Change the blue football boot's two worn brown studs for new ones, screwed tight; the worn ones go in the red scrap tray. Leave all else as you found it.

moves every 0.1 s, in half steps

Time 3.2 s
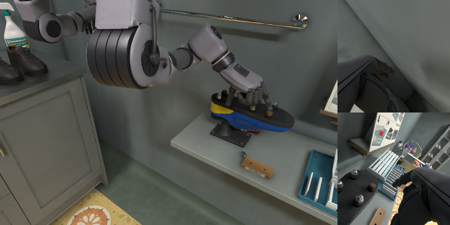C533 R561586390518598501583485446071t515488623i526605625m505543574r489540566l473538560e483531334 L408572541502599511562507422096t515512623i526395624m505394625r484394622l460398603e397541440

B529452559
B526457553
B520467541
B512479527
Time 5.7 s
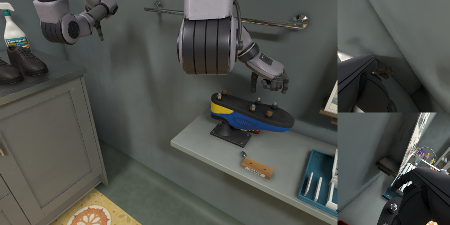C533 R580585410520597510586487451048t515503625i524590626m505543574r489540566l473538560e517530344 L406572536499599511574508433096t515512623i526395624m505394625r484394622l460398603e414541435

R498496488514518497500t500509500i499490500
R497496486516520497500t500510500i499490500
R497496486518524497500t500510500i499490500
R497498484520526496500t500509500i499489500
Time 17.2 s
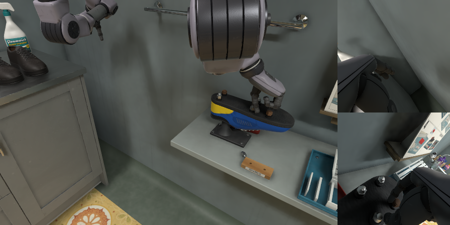C533 R573594394500600499598500480009t515529625i522563626m505544574r489540566l473538560e519517328 L406572536499599511574508433096t515512623i526395624m505394625r484394622l460398603e414541435

R546500495i500501500
R542498474
R518498454
R480500461
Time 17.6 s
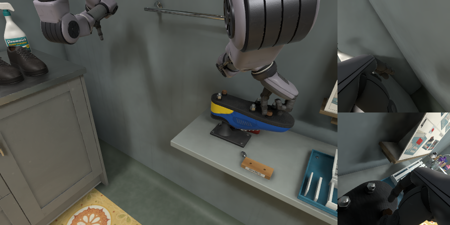C533 R579594389500600500598500481017t517522626i522564626m505544574r489540566l473538560e531512324 L406572537499599511574508433096t515512623i526395624m505394625r484394622l460398603e414541435

R460502481t495509498
R462502524t498505499
R483500548t500501500
R518500539
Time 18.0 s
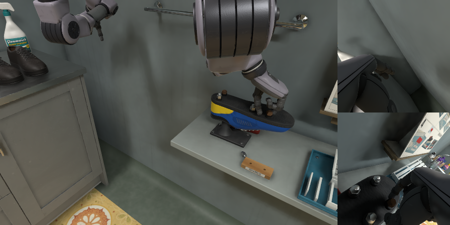C533 R574594393501600500598499480012t514529624i522568626m505544574r489540566l473538560e521516326 L407572536500599511574508433096t515512623i526395624m505394625r484394622l460398603e414541434

R540502515t501499500i499492498
R538498474
R518498454i500499500
R482500461i500501500
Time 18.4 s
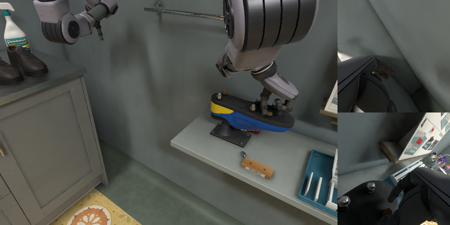C533 R579594389500600500598500481016t517522625i522563625m505544574r489540566l473538560e531512324 L406572536499599511574508433096t515512623i526395624m505394625r484394622l460398603e414541435

R460500481t496509499i500501501
R462500524
R481502549t500501500
R518500541i500497499
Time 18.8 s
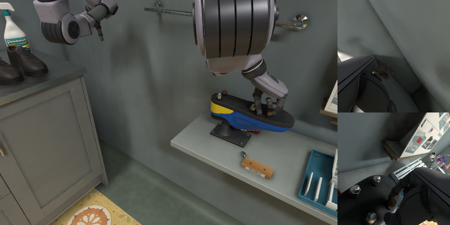C533 R574594393501600500598499480012t515530625i522569627m505544574r489540566l473538560e520516326 L407572536500599511574508433096t515512623i526395624m505394625r484394622l460398603e414541434

R539502513i499492498
R540500474
R520500453i500499500
R482500461
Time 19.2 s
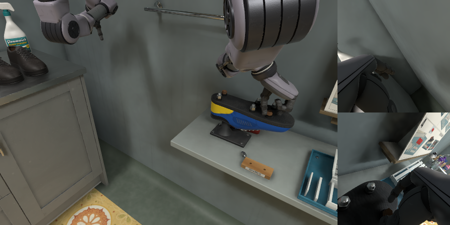C533 R579594389500600500598500481017t517522626i522563625m505544574r489540566l473538560e531512324 L406572537499599511574508433096t515512623i526395624m505394625r484394622l460398603e414541435

R460500481t496509498i500501500
R462500524
R483502548t500501500
R518500541
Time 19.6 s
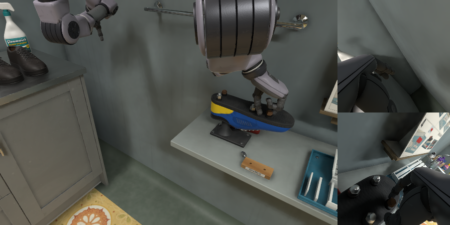C533 R574594393501600500598499480012t515529624i522569626m505544574r489540566l473538560e521516326 L407572536500599511574508433096t515512623i526395624m505394625r484394622l460398603e414541434

R540502515i499492499
R538500474i500497500
R517498452
R482500461
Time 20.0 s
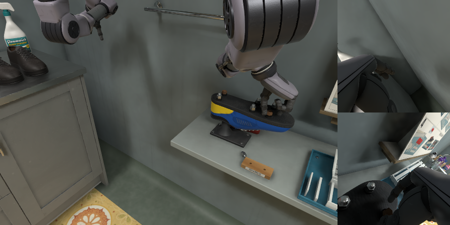C533 R579594389500600500598500481016t517522626i522563626m505544574r489540566l473538560e531512324 L406572537499599511574508433096t515512623i526395624m505394625r484394622l460398603e414541435

R460500483t496508498i500501500
R462500524
R483502548t500501500
R518500539i500496499
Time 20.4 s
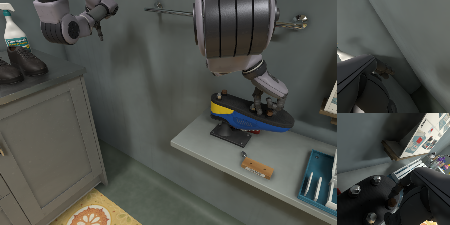C533 R574594393501600500598499480012t515529624i522568626m505544574r489540566l473538560e521516326 L407572536500599511574507433096t515512623i526395624m505394625r484394622l460398603e414541434

R539502513i499492498
R540500474
R518498454i500499500
R481500463i500501501
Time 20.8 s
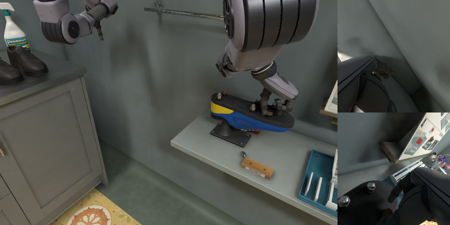C533 R579594389500600500598500481016t517522626i522563625m505544574r489540566l473538560e531512324 L406572537499599511574508433096t515512623i526395624m505394625r484394622l460398603e414541435

R460500481t496509498
R462500524
R480502547t500501500
R518500539
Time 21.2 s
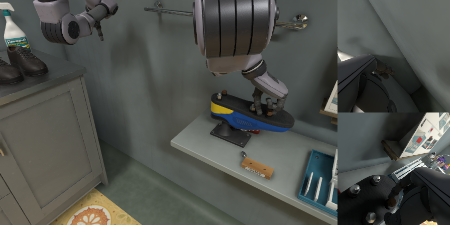C533 R574594393501600500598499480012t515530624i522569627m505544574r489540566l473538560e520516326 L407572536500599511574508433096t515512623i526395624m505394625r484394622l460398603e414541434

R540502515i499491498
R540500476i500496499
R520498453i500499500
R482500461t498503499i500501500
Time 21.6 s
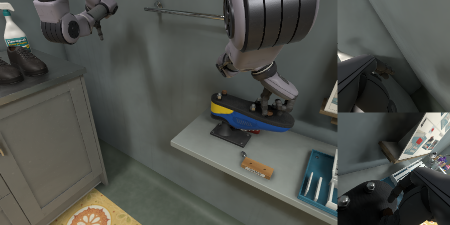C533 R579594388500600499598500481015t516523626i522563626m505544574r489540566l473538560e531512324 L406572536499599511574508433096t515512623i526395624m505394625r484394622l460398603e414541435

R460500483t497508498
R462502526
R480502547t500501500
R505500536
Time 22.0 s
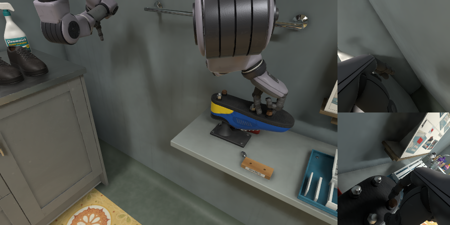C533 R574594393501600500598499480011t515529624i522567626m505544574r489540566l473538560e520516326 L407572536500599511574508433096t515512623i526395624m505394625r484394622l460398603e414541434

R516502507i499493499
R520500486
R512498479i500499500
Ri500501500
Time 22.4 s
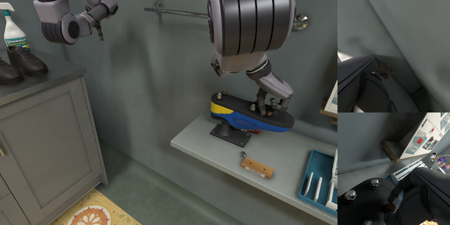C533 R577594391501600499598499481009t515529624i522563626m505544574r489540566l473538560e525515325 L406572536500599511574508433096t515512623i526395624m505394625r484394622l460398603e414541435

R499500496
hold
hold
R502500498t500502500i500498500
R502498498502498502500t500505500i499495500
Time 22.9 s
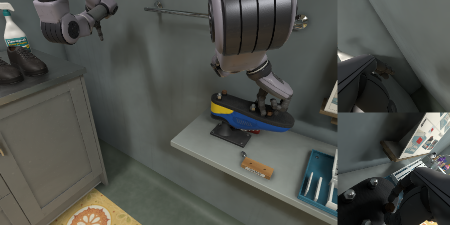C533 R577594391501600499598499481009t515530624i522564626m505544574r489540566l473538560e526514325 L406572536499599511574508433096t515512623i526395624m505394625r484394622l460398603e414541435

hold
Rt500505500i499495500
Rt500501500i500498500
Rt501507498i499492497m500500499r500500499l500500499
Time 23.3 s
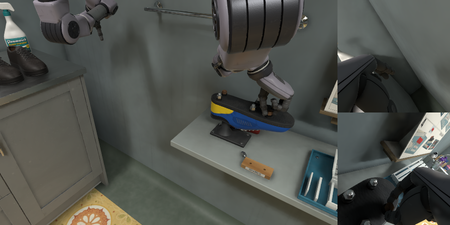C533 R577594391500600501598500481004t514533625i522560626m505544574r489540566l473538560e527513324 L406572536499599511574508433096t515512623i526395624m505394625r484394622l460398603e414541435

Rt502513495i499486494m500500497r500500497l500500497
Rt503518494i499484493
R500500500500494500500m500500497r500500497l500500497
R500500500500484500500i499484493m500500497r500500497l500500498
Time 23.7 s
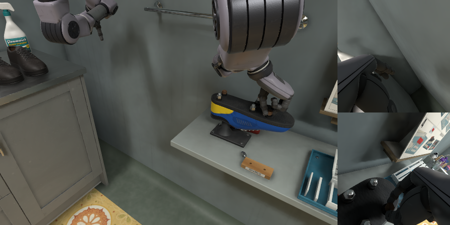C533 R577594391500600501599500483002t514534624i521558625m505544571r489540563l473538557e527513324 L406572536499599511574508433096t515512623i526395624m505394625r484394622l460398603e414541435

R500498500500478500500m500500497l500500498
R502496500500474500500m500500497r500500497l500500498
R500496500500474500500
R500494500500476500500i499484494m500500497r500501497l500501498
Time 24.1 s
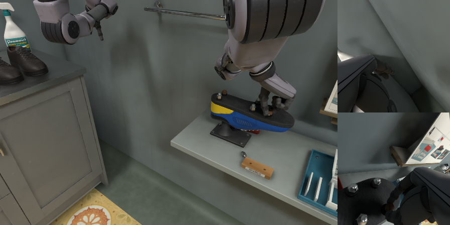C533 R577593391500600500600500501002t514534624i521558625m505544567r489540559l473538554e530508320 L406572536500599511574507433096t515512623i526395624m505394625r484394622l460398603e414541435

R500492500500482500500
R502488502500486500500t504517494m500500497r500501498l500501498
R501478506498486500500
R502468510494482499500
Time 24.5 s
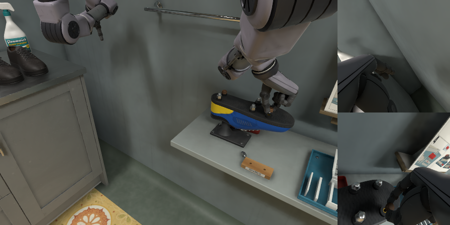C533 R577590391500600499599500514001t514535624i521558626m505544564r488542557l473539552e534504318 L406572536499599511574508433096t515512623i526395624m505394625r484394622l460398603e414541435

R506470521483466497500m500501499r500501499l500501499
R506478533477452494500
R507486546472442493500
R507492548470438494500
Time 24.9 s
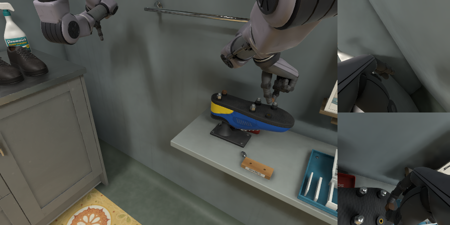C533 R578585397506599484589502546002t514535624i521559626m505545563r488543556l472540551e538505319 L406572536499599511574508433096t515512623i526395624m505394625r484394622l460398603e414541435

R509496549473438495500
R509500549475438495500
R509504549475438495500
R507510548475438497500
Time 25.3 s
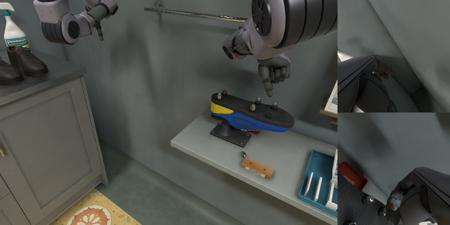C533 R581585408522593471559512580002t514535624i521559626m505545563r488543556l472540551e541512326 L406572536499599511574508433096t515512623i526395624m505394625r484394622l460398603e414541434

R505516546477440498500
R503522546480438500500
R500530545482440501500
R496536544484442503500
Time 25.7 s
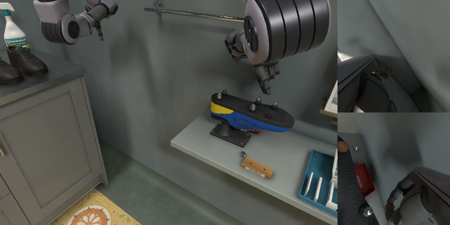C533 R582589417536588470518525595002t514535624i521559626m505545563r488543556l472540551e541519334 L406572536499599511574508433096t515512623i526395624m505394625r484394622l460398603e414541434

R490548541487442507500
R483560538488446511500
R477574529489456518500
R474586523489468527500
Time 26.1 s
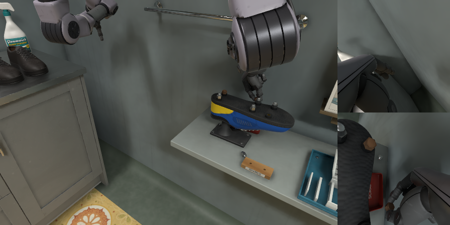C533 R579603426540589476478534591002t514535624i521559626m505545563r488543556l472540551e539528344 L406572536499599511574508433096t515512623i526395624m505394625r484394622l460398603e414541434

R478580512489482529500
R483574505491492526500
R493558503495498517500
R499542504t505516495l500501500
